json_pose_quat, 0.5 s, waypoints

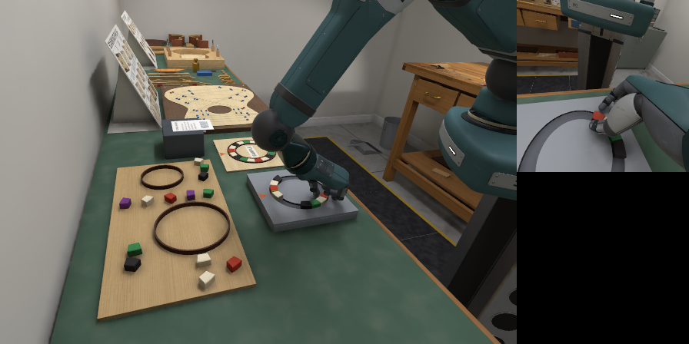R 383 163 39, 1 -48 -88, -100 1 -2, 13, tips 15 27 125, 15 67 125, 6 43 73. Base. Camera 376 767 429, 23 -83 -51, -95 -31 6
{"arm": {"position": [0.383, 0.163, 0.039], "rotation": [0.168, 0.680, -0.691, 0.179], "gripper": 0.013, "thumb": [0.015, 0.027, 0.125], "index": [0.015, 0.067, 0.125], "middle": [0.006, 0.043, 0.073]}, "base": [0.000, 0.000, 0.000]}

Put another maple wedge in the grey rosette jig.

{"arm": {"position": [0.383, 0.163, 0.139], "rotation": [0.168, 0.679, -0.692, 0.178], "middle": [0.006, 0.043, 0.074]}}
